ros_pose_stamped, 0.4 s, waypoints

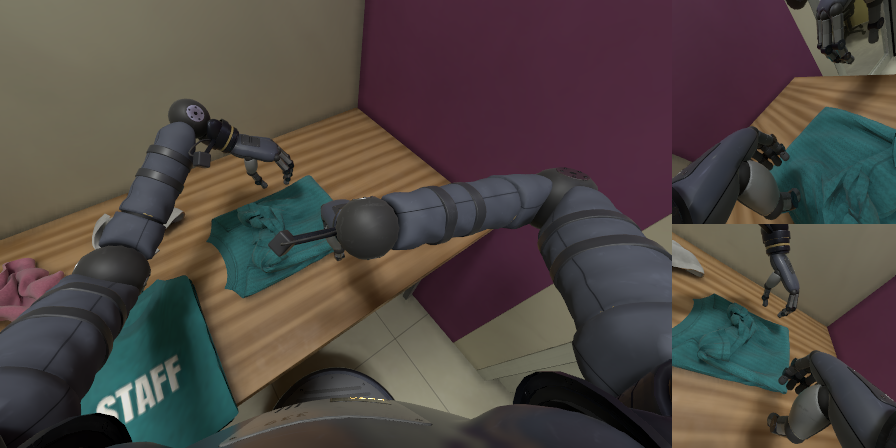R 395 -25 162, 0 0 -100, 99 15 0, 41, tips 15 19 124, 21 75 125, 4 75 125, -13 75 122, -27 77 109. L 609 111 129, 0 -14 -99, -12 98 -14, 40, tips 15 -19 124, 21 -74 125, 4 -74 125, -13 -75 122, -28 -77 109. Base. Head -5 54. Camera 123 -6 609, 58 -5 -81, -8 -100 0
right_pose: {position: {x: 0.3955, y: -0.0251, z: 0.1621}, orientation: {x: 0.651, y: 0.759, z: 0.000, w: 0.001}}
right_gripper: {position: 0.0408}
right_thumb: {thumb_x: 0.0148, thumb_y: 0.0188, thumb_z: 0.1244}
right_index: {index_x: 0.0209, index_y: 0.0745, index_z: 0.1253}
right_middle: {middle_x: 0.0037, middle_y: 0.0746, middle_z: 0.1254}
right_ring: {ring_x: -0.0126, ring_y: 0.0751, ring_z: 0.1216}
right_little: {little_x: -0.0274, little_y: 0.0767, little_z: 0.1092}
left_pose: {position: {x: 0.6086, y: 0.1106, z: 0.1289}, orientation: {x: 0.060, y: -0.996, z: 0.068, w: 0.005}}
left_gripper: {position: 0.0402}
left_thumb: {thumb_x: 0.0150, thumb_y: -0.0192, thumb_z: 0.1242}
left_index: {index_x: 0.0207, index_y: -0.0744, index_z: 0.1251}
left_middle: {middle_x: 0.0039, middle_y: -0.0744, middle_z: 0.1252}
left_ring: {ring_x: -0.0126, ring_y: -0.0752, ring_z: 0.1218}
left_little: {little_x: -0.0278, little_y: -0.0771, little_z: 0.1091}
base: {forward: 0.0000, left: 0.0000, turn_left: 0.000}
head: {pan: -0.079, tilt: 0.951}

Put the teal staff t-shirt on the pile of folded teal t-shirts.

right_pose: {position: {x: 0.3958, y: -0.0243, z: 0.1625}, orientation: {x: 0.651, y: 0.759, z: 0.000, w: 0.002}}
right_gripper: {position: 0.0407}
right_thumb: {thumb_x: 0.0149, thumb_y: 0.0187, thumb_z: 0.1245}
right_index: {index_x: 0.0211, index_y: 0.0747, index_z: 0.1253}
right_middle: {middle_x: 0.0037, middle_y: 0.0745, middle_z: 0.1253}
right_ring: {ring_x: -0.0125, ring_y: 0.0751, ring_z: 0.1216}
right_little: {little_x: -0.0280, little_y: 0.0764, little_z: 0.1090}
left_pose: {position: {x: 0.6089, y: 0.1114, z: 0.1283}, orientation: {x: 0.060, y: -0.996, z: 0.069, w: 0.005}}
left_gripper: {position: 0.0400}
left_thumb: {thumb_x: 0.0149, thumb_y: -0.0193, thumb_z: 0.1242}
left_index: {index_x: 0.0207, index_y: -0.0743, index_z: 0.1250}
left_ring: {ring_x: -0.0127, ring_y: -0.0749, ring_z: 0.1219}
left_little: {little_x: -0.0277, little_y: -0.0772, little_z: 0.1091}
base: {forward: 0.0000, left: 0.0000, turn_left: -0.154}
